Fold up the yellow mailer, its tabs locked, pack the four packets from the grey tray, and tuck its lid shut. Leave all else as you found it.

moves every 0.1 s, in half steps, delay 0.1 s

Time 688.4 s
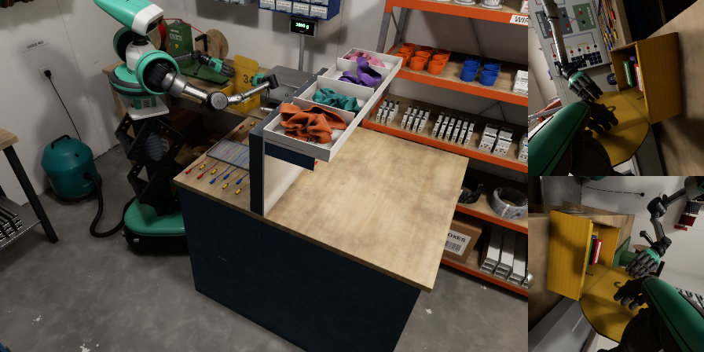C539 R496744764524548585404500528072t515505624i521591626m504591626r488591621l473584611e441722674 L447744805578548540454500589070t515496624i521411625m504410625r488409621l473411609e317734811

R487498505496500502500t500505500i500496500m500495500r500495500l499503498 L507498489497500506500t500494500i500506500m500505500r500505500l500504500
R488498503492504503500t500505500i500495500m500495500r500495500l499503498 L505498488495498508500t500495500i500506500m500505500r500505500l500505500
R488496503492504503500t501500500i500495500m500495499r500495500l499508498 L507498489495496508500t500499500i500506500m500505500r500505500l500505500
R485498504492504503500i500495500m500495499r500495500 L507498487495494508500i500505500m500505500r500505500l500504500
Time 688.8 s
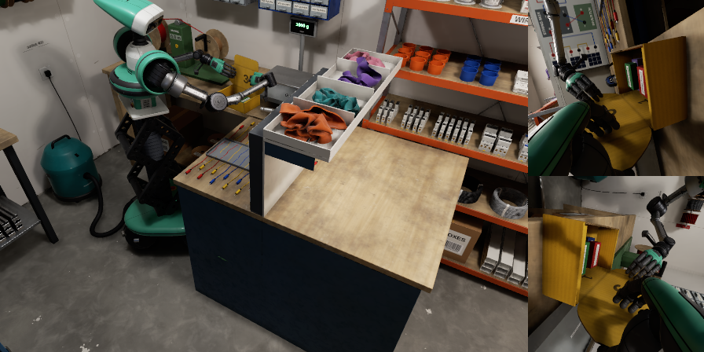C539 R493744765525552582404500529062t515507624i521585625m504585625r488584621l473584611e440723673 L448744803575552540453500588059t515492624i521420625m504417625r488416621l473418609e321735811

R485498504492508503500t500501500i500495500m500495500r500495500 L506498485495492510500t500499500i500505500m500505500r500505500l500504500
R484498502490512503500t499502500i500495500m500495500r500495500 L506498483495488510500t500498500i500505500m500505500r500505500l500505500
R482496502492514503500i500495500m500495500r500495500 L506496483495486508500t500497501m500505500r500505500
R482498502492514503500t499503501i500495500m500495500r500495500 L506496483495486508500i500504501m500505500r500505500l500505500
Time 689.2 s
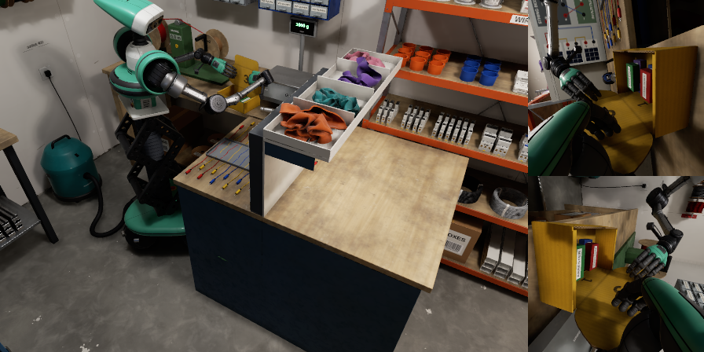C539 R491744765529558576406500535061t516503624i521579625m505579625r488578622l472590609e439724671 L449744801569558543447500585058t516497624i521426625m504422625r488421621l473423609e324736809

R481498504494514503500i500495500m499495500r500495500 L506496483495486508500t499497501i500504501m500505500r500505500l500505500
R483496504494514503500t499503500i500495500m499495500r500495500 L506496485495486506500t499497500i500505500m500505500r500505500l500505500
R483498504494512503500t499503500i500495500m500495500r500495500 L506498485495486506500t499497501i500507500m500505500r500504500l500505500
R485498504494512503500i500495500m500495500r500495500 L504498484495486506500i500507500m500505500r499504500l500505500
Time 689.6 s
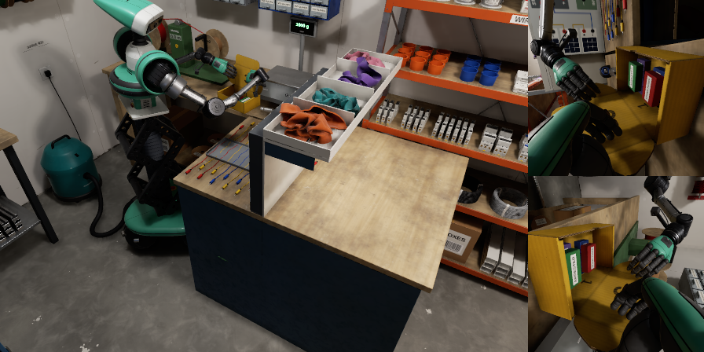C539 R488743765536563569411500546056t516500624i521572626m504572625r488571622l472591609e438728666 L449743798561563548438500578055t516501624i521432626m504430625r488428621l473430609e329739805

R486498502496514504500i500494500m500495500r500495500 L503498486496486504500i500506500m500505500r499504500l500505500
R488498503496516502500i500494500m500495500r500495500e496506481 L503498486498486504500t499497500i500507499m500505500r500504500l500505500
R488498501496516502500i500494500m500495500r500495500e498504482 L503498488498484504500t499498500i500507499m500505500r500504500l500505500
R490498501498516502500i500494500m500495500r500495500 L503498490498484502500i500506500m500505500r500504500l500505500
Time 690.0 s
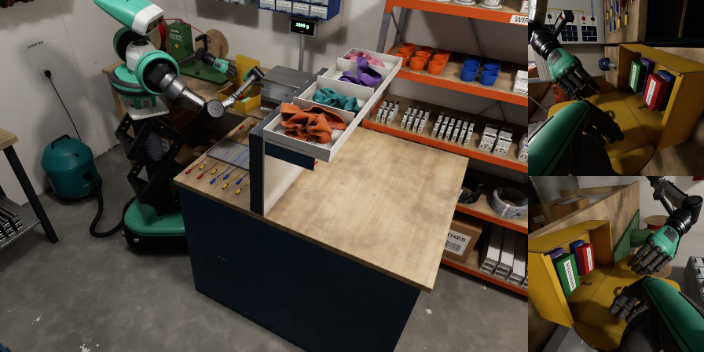C539 R486743765542566562417500556049t516501624i521565626m504565625r488564622l472591609e437729663 L450743796553566553430500571049t515502624i521441625m504436625r487433621l473437609e333741802

R492498501500514502500i500494500m500495500r500495500 L501498490498486502500i500504500m500505500r500504500l500505500
R494498499498512502500i500494500m500495500r500495500 L499498492498488502500i500505500m500505500r500504500l500505500
R494498499498510502500i500494500m500495500r500495500 L501496494498488502500i500505500m500505500r500504500l500505500
R494498499500510502500i500494500m500495500r500495500 L501498494498488502500m500505500r500504500l500505500
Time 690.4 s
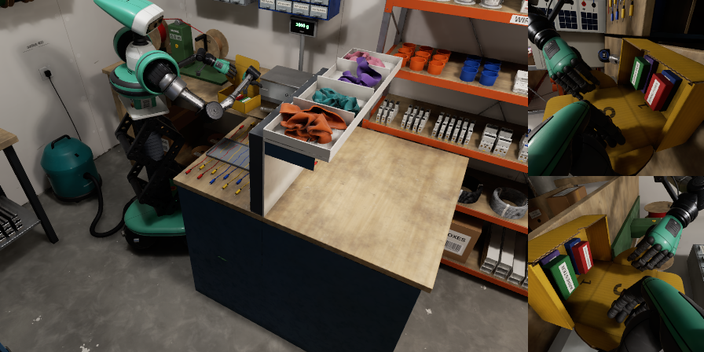C539 R485743765546568557422500563042t516501624i521557626m504559625r488558622l472591609e436730661 L450743795547568557423500564043t515502624i521447626m504442626r487438621l473443609e335743799

R496498500500510500500i500494500m500495500r500495500 L501498494500490500500m500505500r500504500l500504500
R496498500498508500500i500495499m500495500r500495500 L499498494500492500500m500506500r500504500
Rm500495500 Lt500490501i500504499m500501499r500508500l500505500
R498498500500502500500t499509501i500497499m500500499r499494500 Lt500481501i500508497m500501498r500511500
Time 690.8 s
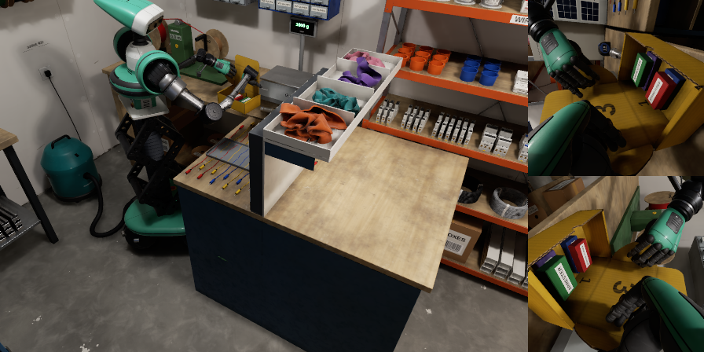C539 R484743765549568554426500567035t516501624i521550625m504552625r488552622l472591609e435731660 L449743794543568559419500559037t515501624i521450625m504448625r487444622l473448610e336744797

Rt500517501i500494498m500500499 Lt501474500i499511495m500502497
Rt500524499i499491496m500498498r500497500l500499500
Rt501521498i499492496 Lt501477496i499507497m501510499r501503499
Rt501521496i499492497m501491498r500499500l501499500 Lt501482496r501503499
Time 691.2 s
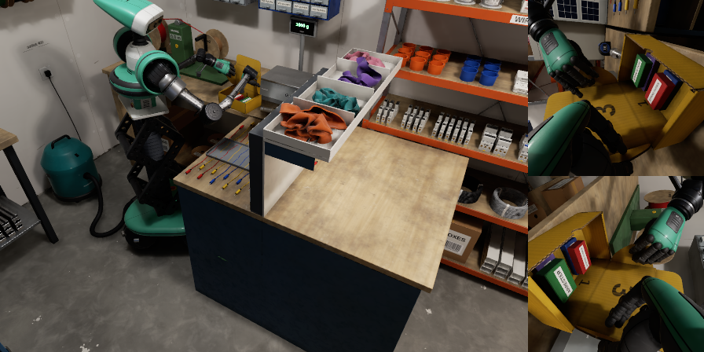C539 R484743764549568554426500568014t516517624i520543622m504551624r487548622l472589609e435731660 L449743794544568559420500559009t516480625i520461621m504451623r487452622l473451609e336744797

R500500502t500516497m501490499l500498501 Lt500486496
Rt500513497 Lt500487497
Rt501513497i499495498l500499500 Lt500487497i500504498r500503499
Rt501514496l501501500 Lt501486497
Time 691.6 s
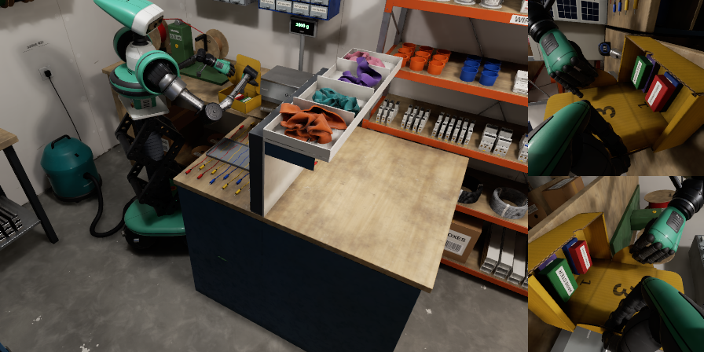C539 R484743765549568554426500568000t516526623i521539621m505542623r487546622l472587610e435731660 L449743794544568559420500560000t516474623i519461621m505456624r488453622l473451609e337744797

hold
Rt501515496i498496498 Lt501486496m499503498
hold
Li499505497
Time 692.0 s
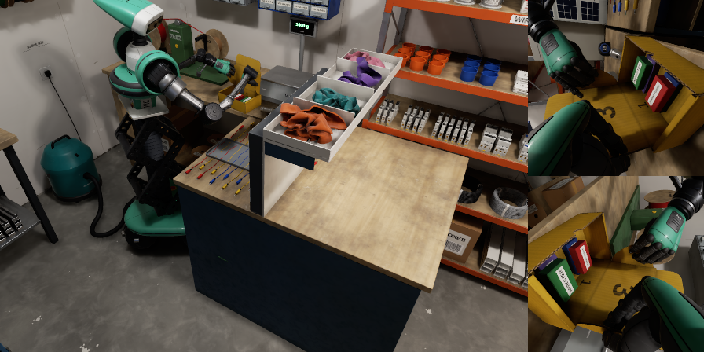C539 R484743765549568554426500567000t516527623i521540622m505543624r487546622l472589609e435731660 L449743794544568559420500560000t516474623i520461621m504456624r487453622l473451609e337744797

Ri498494497 L500500502m501504498
Rt502514496m500497498
L500500502i499504498
hold
hold
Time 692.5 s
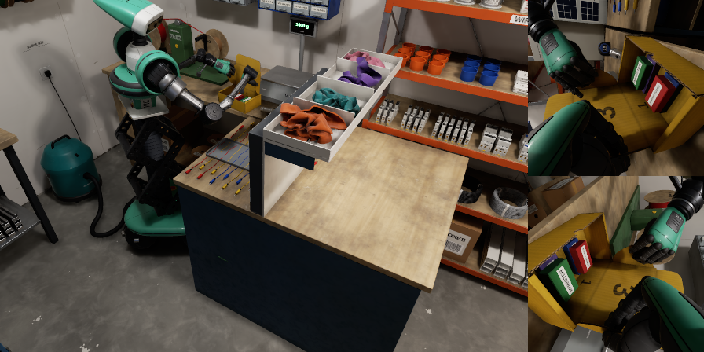C539 R484743765549568554426500567000t516527623i521540622m504543623r487546622l472589609e435731660 L449743794544568559420500560000t516474623i520461621m504456624r487453622l473451609e336744797

R494500501502500498500t503525491i498489494m501495496l500499500 L502502498t502476492i499511494m501507496r501503498
R490502501504500496500t504533486i497485491m501492495 L505502492502500498500t503468487i498515491m502509494r502504498
R484508500507502493500l500498500 L507504487504500496500
R478512498511502489500t504533486i498484490 L508506481507500495500t504467487i498514491
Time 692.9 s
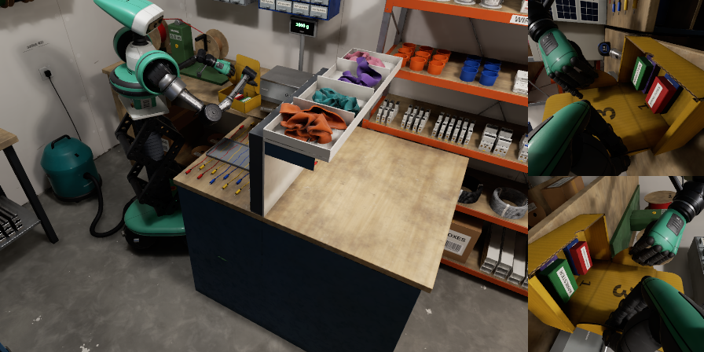C539 R483743765551566555426500568000t516528623i520540622m504542623r487546622l472588609e434732659 L450743793544567560420500560000t516473623i520462621m504458623r488455621l473451609e337744797

R475520489518500484500l500498500 L504510478511500491500t504467486i498515490r500501500
R476528483524498478500m501494496 L501514476515500488500m501506496r500501499
R478534482525498477500i498482489l500498500 L495520475520500484500t502469487i497518488
R480538482524498478500 L488524477524502482500
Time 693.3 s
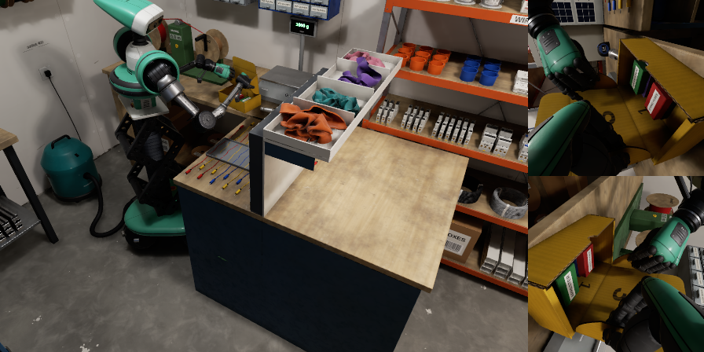C539 R478747762560547565427500568000t516529623i520541622m504541623r487547622l472585609e424739649 L450746789549556567419500559000t518471623i520459622m505459622r489458619l473451609e333747793

R484540484522498480500 L486526480526502481500
R489540487520500482500i498481488l500499500 L488528483526502481500i497520487m500504497
R493534491516500486500 L490528485524500482500
R496526496511500491500 L491526487520500484500
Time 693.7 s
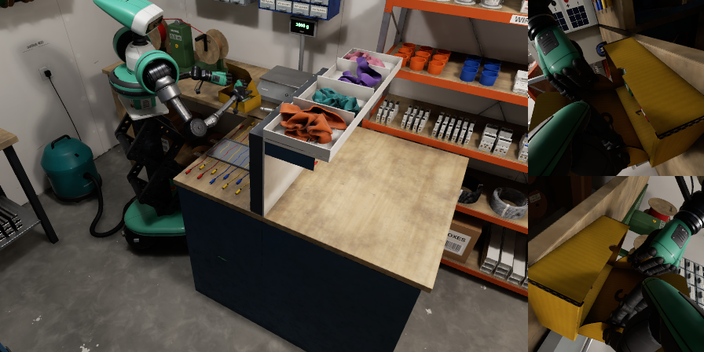C539 R476752759565529570427500568000t516529623i520541622m504541622r487547622l472583609e414744644 L448751786555535575419500559000t517471623i520459622m505460622r489458619l473451609e324751787

R498518500t504531487m501495497l500499500 L495522489515502488500
L497518492511502493500i497521486m500503498
hold
R502502502
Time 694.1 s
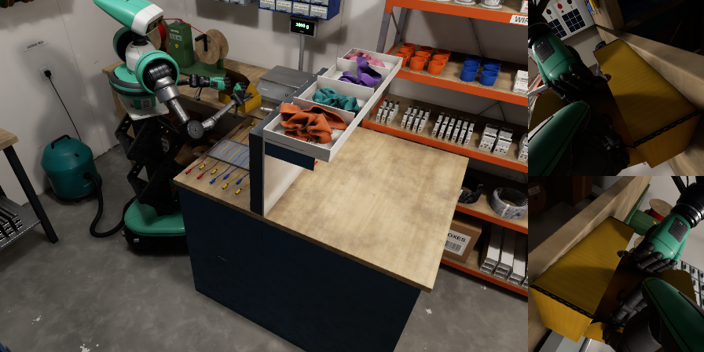C539 R475754759566526571427500568000t517529623i520542622m505541622r487547622l472582609e412745644 L447753785558525578420500560000t517471623i520459622m504460622r489458619l473451609e320752784

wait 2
Rt501516495i499489494m500498499l500499500
Rt500499500i500499500m500499500l500501500
R500502500i500501500m500501500r500501500 Lt502470488i497522485
Rt500499500i500501501m500502500r500502500l500502500
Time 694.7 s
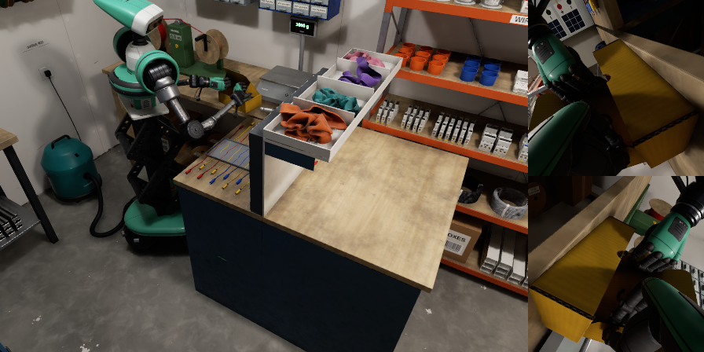C539 R475754759566526571427500568000t517527623i520542622m504541623r487547622l472582609e412745644 L447753785558525578420500560000t517471623i520459622m504460622r489458619l473451609e320752784

Rt500500499i500503501m500503500r500503500l500503500
R502500500t500500499i500504501m500503500r500504500l500503500
Rt499495500i500515503m500513501r500511500l501504500
Rt499489501i500524502m500524503r500520500l501508498
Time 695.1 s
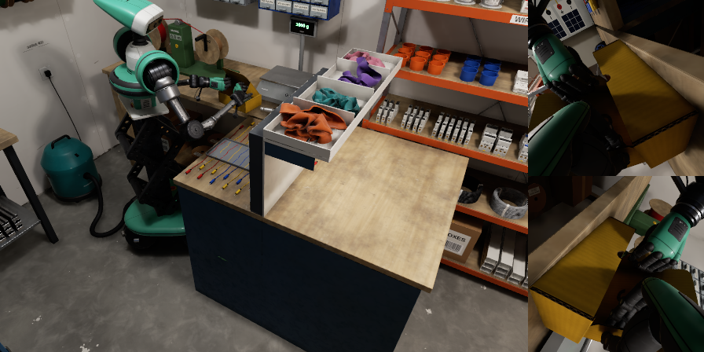C539 R476754759566526571427500568006t517524623i520545623m504545622r487551622l472586609e413745644 L447753785558525578420500560000t517471623i520459622m504460622r489458619l473451609e320752784

Rt499483501i501525502m500526503r498521500l500508497
Rt499479500i501521501m500523502r499517500l499513494 Li497523484m501503499
Rt499483500i501521500m500520500r500516500l500511495
Rt499487500i500520500m500519500r500518500l500508496
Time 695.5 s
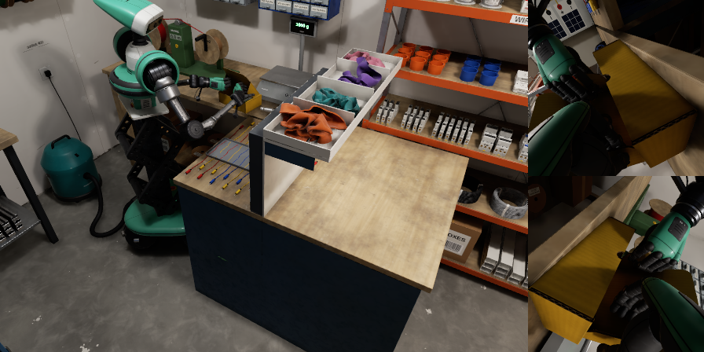C539 R475754759566526571427500568058t515502624i521575626m504576626r486575622l472598606e413745644 L447753785558525578420500560000t517471623i520459622m504459622r489458619l473451609e320752784

Rt500488499i500519499m500519500r501514500l500504498
Ri500516499m500518500r501520500l500502499
Ri500511499m500515499r501514500
Rr500510499 Lt501470488i497524483
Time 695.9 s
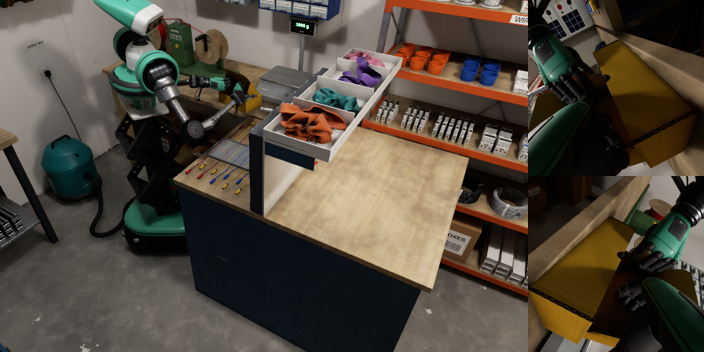C539 R476754759566526571427500568096t515488623i521600625m504601626r487599622l472604602e413745644 L447753785558525578420500560000t517471623i520459622m504460622r489458619l473451609e320752784

Ri500504499r500506499
Rm500501500
R500500498r500502500
R500500496
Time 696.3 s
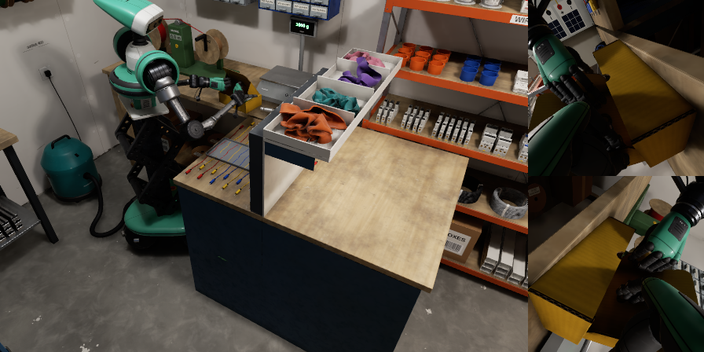C539 R476754759566526571427500568096t515487623i521605624m504607625r487607621l472604602e413745644 L447753785558525578420500560000t516472623i520460622m504460622r489458619l473451609e320752784

R499500492
R494502485
R486502476
R480502466
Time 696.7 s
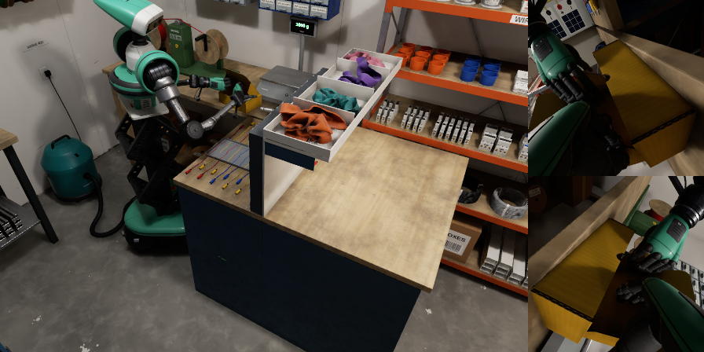C539 R475754757566526571427500568096t515488623i521605624m504607625r487607621l472604602e412745642 L447753785558525578420500560000t516472623i520460622m504460622r489458619l473451609e320752784

R483500450501504506500 Li497524482
R499494434500512514500
R516482427502520522500
R527470435503526532500
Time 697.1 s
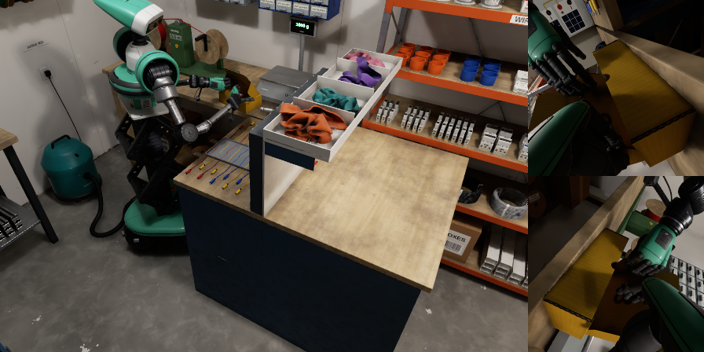C539 R473753744568531567431495572096t515488623i521605624m504607625r487607621l472604602e406742630 L447753785558525578420500560000t516472623i520460621m504460622r489458619l473451609e320752784

R533458451502532540500
R535448470503538547500
R536442484505542549500
R536442488505542551500
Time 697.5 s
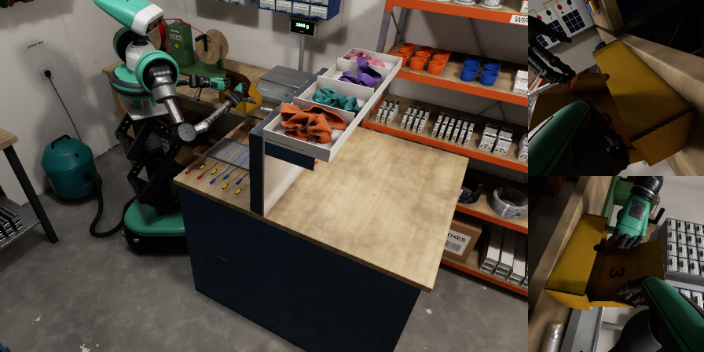C539 R480745734570550551455476586096t515488623i521605624m504607625r487607621l472604602e409738625 L447753785558525578420500560000t516472623i520460621m504460622r489458619l473451609e320752784

R528444497505542551500
R517450510504542553500 Li497524482m501502499
R497458526502542553500e525528585
R479464542503544551500
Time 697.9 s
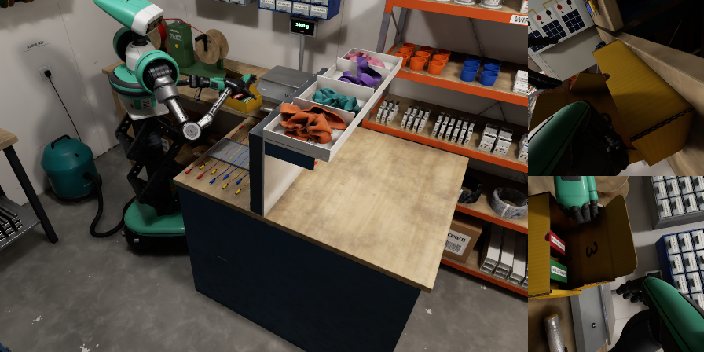C539 R484735734559574532495464593096t515488623i521605624m504607625r487607621l472604602e415742639 L447753785558525578420500560000t516472623i520461621m505459622r489458619l473451609e320752784

R464470554505542549500 Lm499499501
R455478562505540549500
R449490565503538547500
R440504570503534543500 Lt503470488m500504498
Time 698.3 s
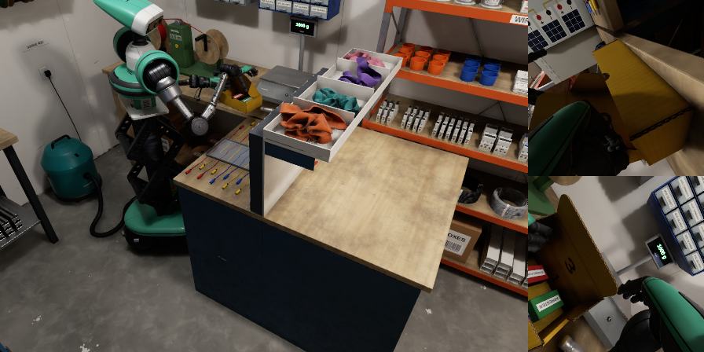C539 R475730746536591519535468588096t515488623i521606624m504607625r487607621l472604602e419745661 L447754785558525578420500560000t515472623i520461621m504458624r489457619l473451609e320752784

R434516569504530537500
R435522563503526530500e497498550 L500504500m501505496
R444526550502518522500e512490515
R463532530501510512500e509494493
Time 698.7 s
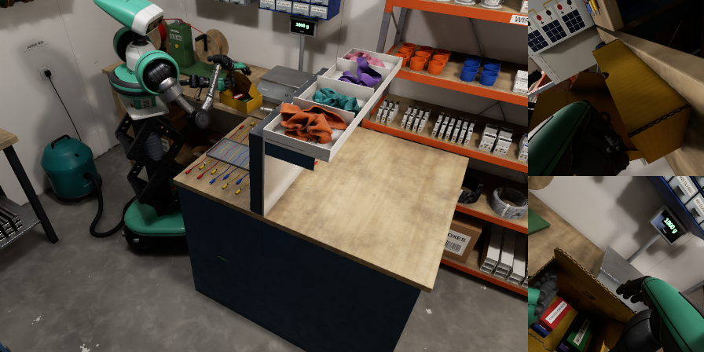C539 R462733758517597515558477578096t515488623i521606624m504607625r487607621l472604602e417745672 L447754785558525578420500560000t515472623i520461621m504458623r489457619l473451609e320752784

R476532514e495504489 Lt504470488m500502499
R485524506 Lm499501500
R490514503
Lm500503498
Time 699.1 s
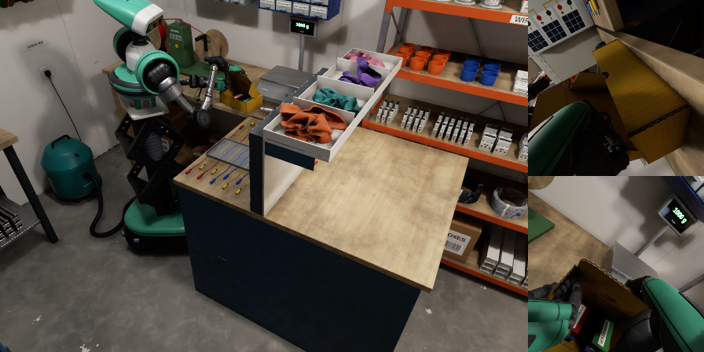C539 R455739763513598515563481576096t515488623i521606624m504607625r487607621l472604602e417746671 L447754785558525578420500560000t516472623i520461621m505458623r489457619l473451609e320752784

R500502500 Lm501504497
hold
R502500500500500502500 Lm499501499
Lm498499501
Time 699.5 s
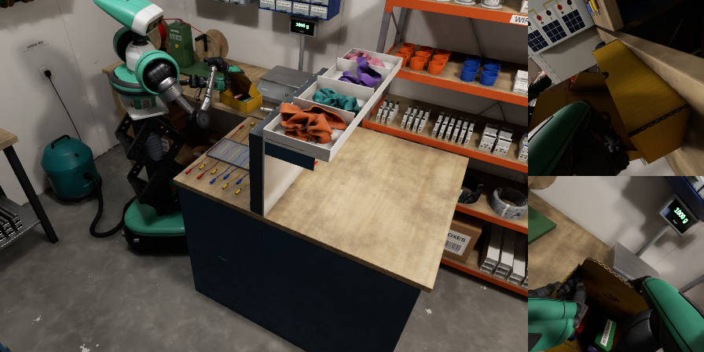C539 R455740763513598515562480576096t515488623i521606624m504607625r487607621l472604602e417746671 L447754785558525578420500560000t516472623i520461621m506458623r489457619l473451609e320752784

Lt504470489m499501500
Lm500504498
hold
R502500500
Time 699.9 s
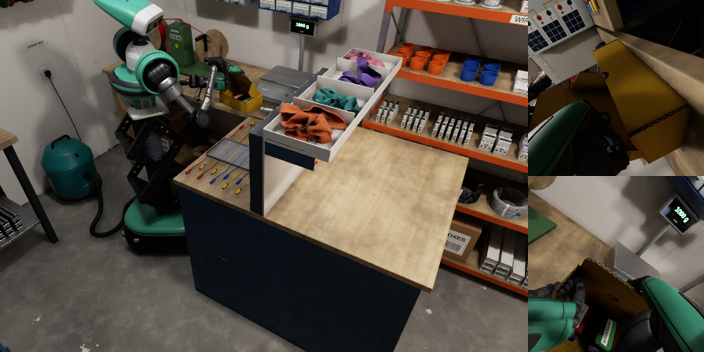C539 R455740763512598515563481576096t515488623i521606624m504607625r487607621l472604602e417746671 L447754785558525578420500560000t516472623i520461621m504458623r489457619l473451609e320752784

Lt505470488m501505496
hold
Lm501504498
Lm499501500
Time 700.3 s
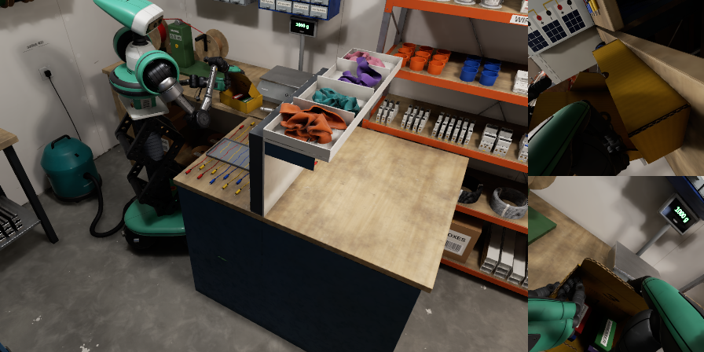C539 R455740763512598515563481576096t515488623i521606624m504607625r487607621l472604602e417746671 L447754785558525578420500560000t516472623i520461621m506459623r489457619l473451609e320752784

Lt503477493i498519487m499500500
L500504500t501492498i499507496
Lt500501500i500499500m501500499r500499500l500499500
Lt500501500m501499500r500498500l500498500
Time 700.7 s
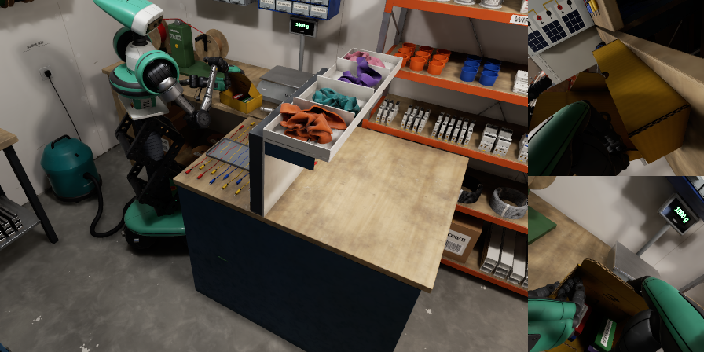C539 R455740763512598515563481576096t515488623i521606624m504607625r487607621l472604602e417746671 L447754784558525578420500560000t516473623i520460621m505458623r489457619l473451609e320752784

Lt500501500i500499501m501498500r500497500l500497500
Lt501501500i500498501m501497500r500497500l500497500
L498500500t501504500i501488503m501491501r500491501l500492500
Lt500508500i501480502m501481502r499483502l499483500
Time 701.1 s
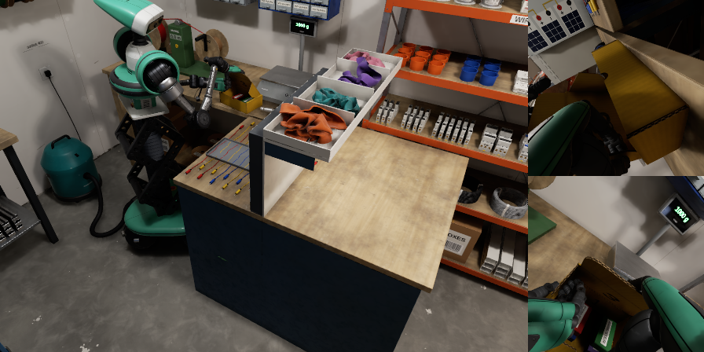C539 R455740763512598515563481576096t515488623i521606624m504607625r487607621l472604602e417746671 L447754784558526577420500560004t516476623i520458623m506455623r489454619l473447609e320752784

Lt499512500i501473502m500480502r499481502l499481500
Lt499514501i500476501m499475501r499481501l498482500
Lt500515501i500477501m498477501r500482501l500484500
Lt500516500i500480500m498482500r500479501l501484500
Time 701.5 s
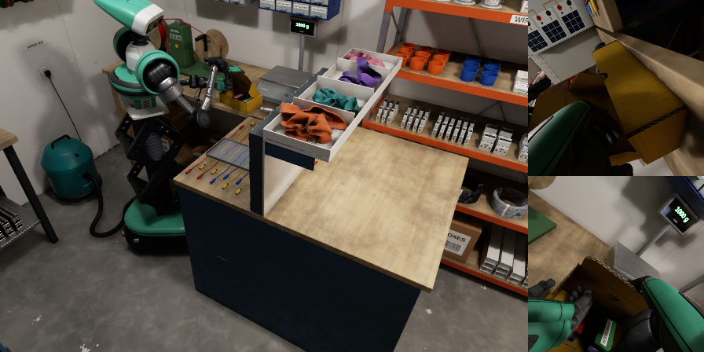C539 R455740763512598515563481576096t515488623i521606624m504607625r487607621l472604602e417745671 L447754784558526577420500560042t515487624i521430625m507432625r488433621l472427610e320752784

Rl500501500 Lt500515500i500481500m498482500r500477500l501485498
Lt500515499i500483500m499482500r500482499l501487496
Li500487500m499481500r500484499l501490495
Li500492499l500492496
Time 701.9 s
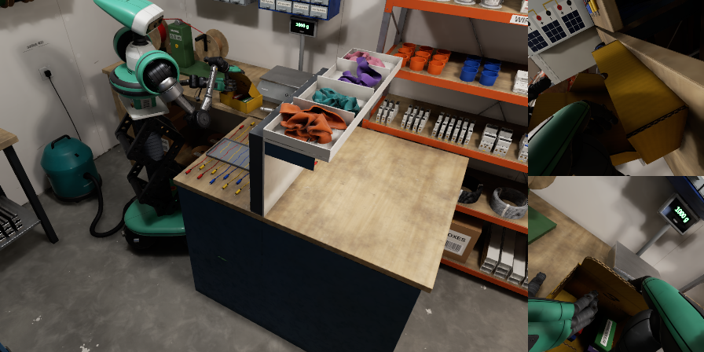C539 R455740763512598515563481576096t515488623i521606624m504607625r487607621l472603603e417745671 L447754784558526577420500560094t515510624i521401626m504402626r488404622l473405607e320752784

Rl500502499 Li500495499r500493500l499493496
Lr500496500
Rl500502499 Ll499494497
hold
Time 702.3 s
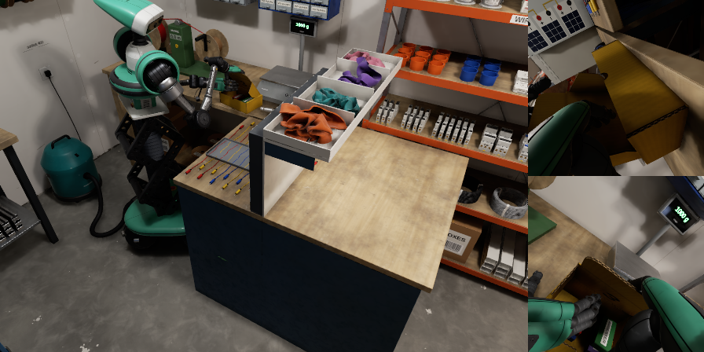C539 R455740763512598515563481576096t515488623i521606624m504607625r487607621l472605602e417745671 L447754784558526577420500560096t515512623i521395625m504394626r488394621l473400605e320752784

hold
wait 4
L498500500
Rl500499500 L496500498
L491498493
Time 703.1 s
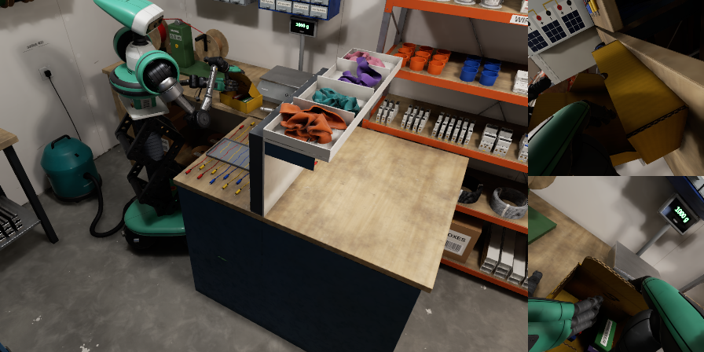C539 R455740763512598515563481576096t515488623i521606624m504607625r487607621l472605602e417745671 L446754784558526577420500560096t515512623i521396625m504394626r488393621l472395602e319752784

Rl500499501 L485498488
Rl499500500 L474500479
Rl499501499 L463502472
R500500498l500501500 L446498478
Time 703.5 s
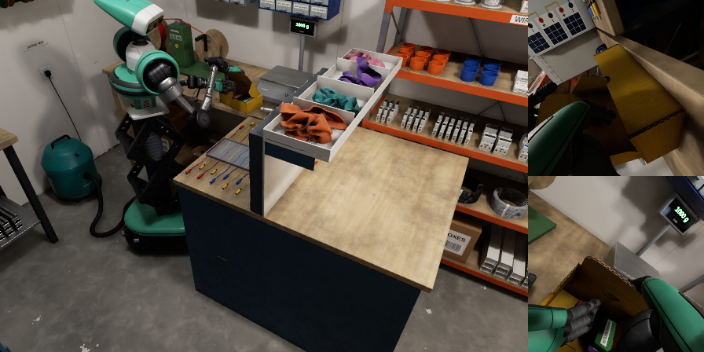C539 R455740763512598515563481576096t515488623i521606624m504607625r487607621l472604602e417746671 L442754781558526577420500560096t515512623i521396625m504394626r488393621l472395602e314752782

L431496491
Rl500502499 L427490506492496501500
Rl500499501 L436486517481494504500
Rl501497502 L461482528467488510500
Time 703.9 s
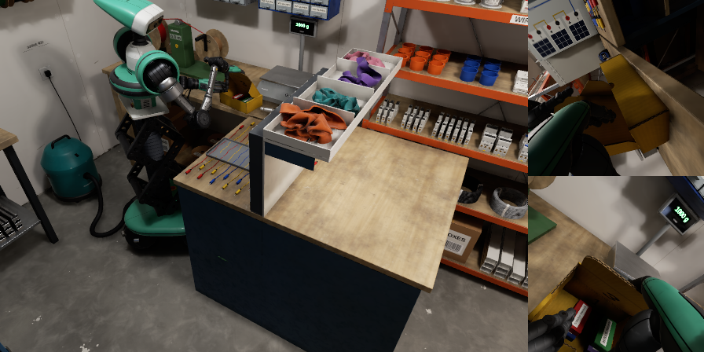C539 R455740763512598515563481576096t515488623i521606624m504607625r487607621l471606601e417746671 L428753780557530577419502559096t515512623i521396625m504394626r488393621l472395602e301749783

Rl501497502 L488480533452484515500
L506480535444480516500e544510507
R500502500502500498500 L510478535442480516500e554514502
R501508494504500496500l500501500 L512478536442480516500
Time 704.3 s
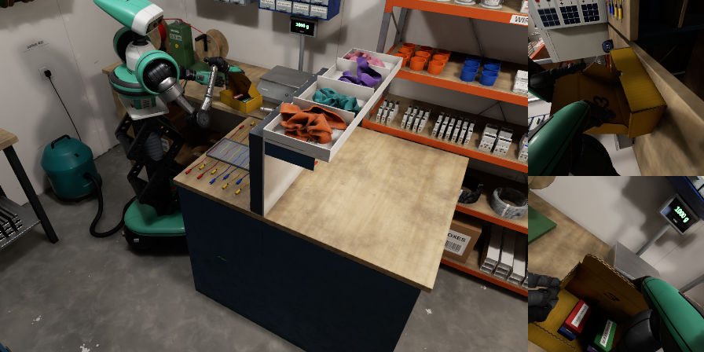C539 R456740763512598515563481576096t515488623i521607623m504607625r487607621l472603603e417746670 L425751787544561567412512547096t515512623i521396625m504393626r488392621l472395602e308750786

R500516486509500493500l500501499 L512480538442480516500
R496530479518500486500i499497501 L522482537442480518500
R493544475524500478500i499495502 L534482538442480518500r497504501
R489556475531500475500 L552484538442478516500r497505502
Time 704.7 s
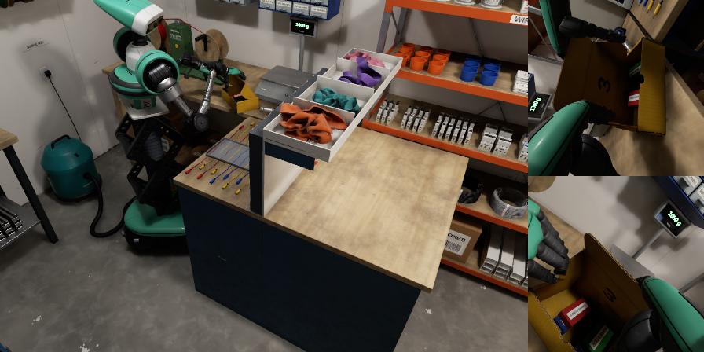C539 R455742761518596522561471574096t515488623i521609623m504607625r487607621l473601604e413748663 L427748792529586543406516531096t515512623i521396625m504393626r491390620l472395602e319751787

R486562478533498473500i500493502 L564486537440478516500r496505502
R486564482533498473500i501492502 L571488536440478516500r496503501e601472515
R487568487531498475500i502493502 L575488534442478514500r499499500e587460530
R493564491522498480500i502490503 L577506528446478514500m499495498e573456534
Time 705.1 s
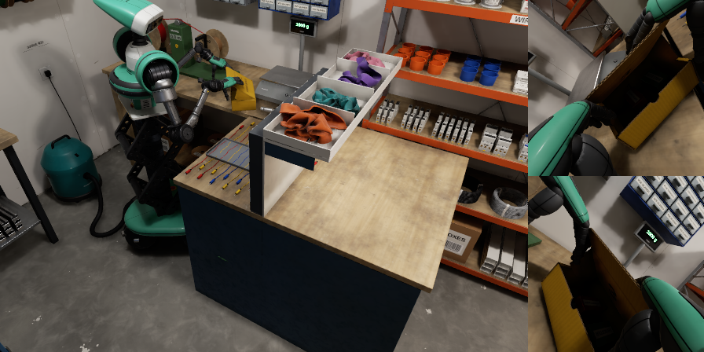C539 R453752757538580546551440562096t515488623i520612621m504607625r487607621l473601604e392752643 L439746798513599500401513509096t515512623i521397625m506398626r487395622l472395602e344746790

R499552494513498487500i502487505 L578532519450482517500i500496498m497494498r501498499e560462525
R502534498507500495500i501481507 L570562502460486518500m497490498e540472518
R504520498500500500500i501478507 L558586484470490517500i500496498m496483498e526486505
R512500501491500507500i501481505 L547602471480496518500m497472498r502500500e514496498
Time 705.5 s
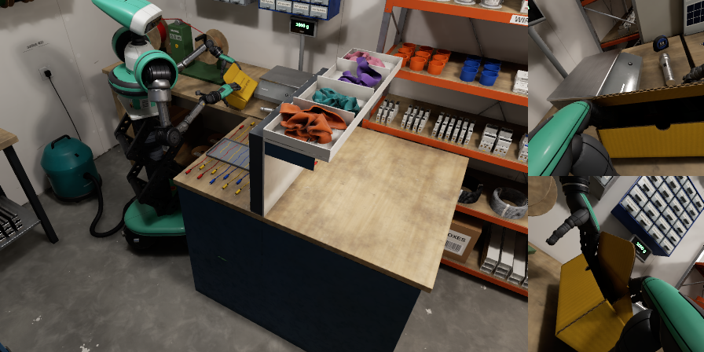C539 R451758756544571554545430555096t515488623i521610622m504607625r487607621l473601604e384753642 L449747802510595471401509494089t515512623i521399626m505418626r487393621l472395602e350741794

R520510500500500502500 L520508500502500502500t500492502i501497498m496471499r502510501l500507504e500500500 B500500500
L522492500506504505500t500490502i502501498m497465499r503515502
Lt500492501i501503497m497466496r504518503
Ri500491502 Li501502496m498461496r505518502l500502501
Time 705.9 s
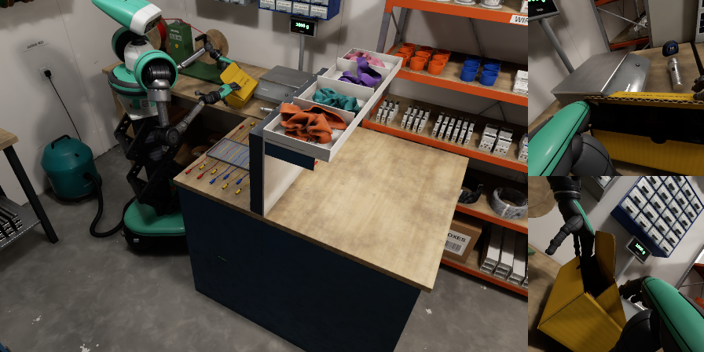C539 R452759756545571554545430555096t515488623i522600626m504607625r487607621l473601604e383753642 L450749804516593467402512487079t515506624i521400626m503423626r484391620l472401605e347742794

R502504502i499492502 Li501496497m499458495r506520502
Lm499455492r506523502
Ri501494501 Lm499454492r507525502
Li501495500m499454492r507529502
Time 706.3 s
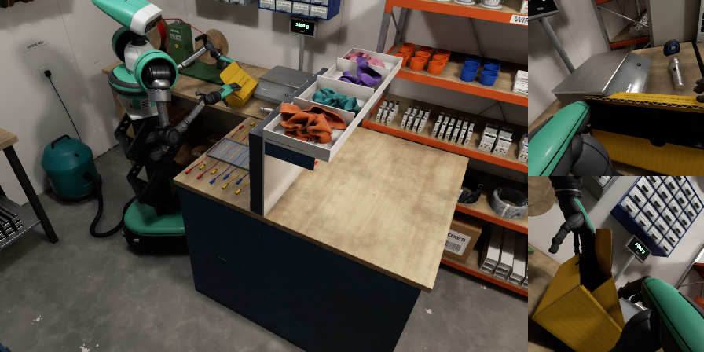C539 R452758757545571554545430555096t515487623i520597627m504607625r487607621l473601604e383753642 L450749804515593467401511487075t515502624i521405623m503419625r484390618l472403606e348742794

Ri502495501 Lm500454491r507531502
Ri502495501 Li501497501m500453491r507533502
Lr508535502
Li500501501r508537501
Li500502501r508539501
Li500502501r508540501
Li500502501m500452490
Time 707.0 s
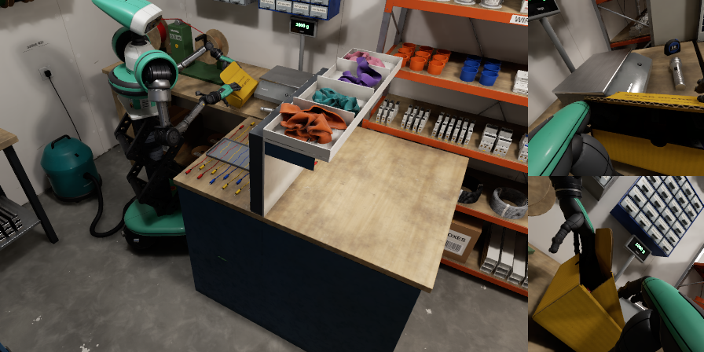C539 R452758757545571554545430555096t515487623i520598626m504607625r487607621l473601604e383753642 L450749804515593467402511487077t515502624i522401625m504419627r485392619l472403606e348742794

Ri502495501 Li499502500r508541500
Li499502500m499452491
hold
Lm498452491
Lm498453491r507541499
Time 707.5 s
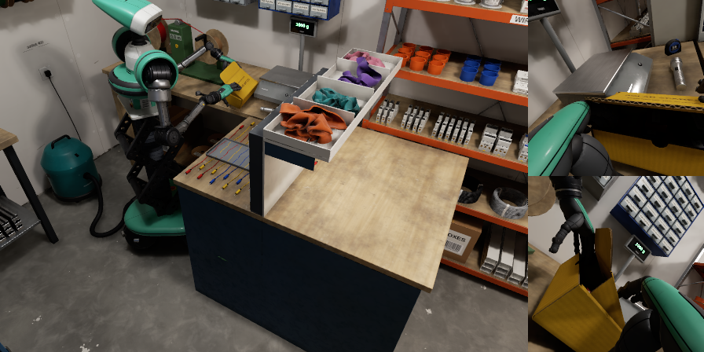C539 R452758757545571554545430555096t515487623i521598626m504607625r487607621l473601604e383753642 L450749804515593468402512487075t515502624i521404625m505421627r485394619l472403606e348742794

hold
Lm497453491r508541499
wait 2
Ri502494501
Lm496453491
hold
Ri502493502
hold
Ri502494501 Lr509541499
Lm495453491
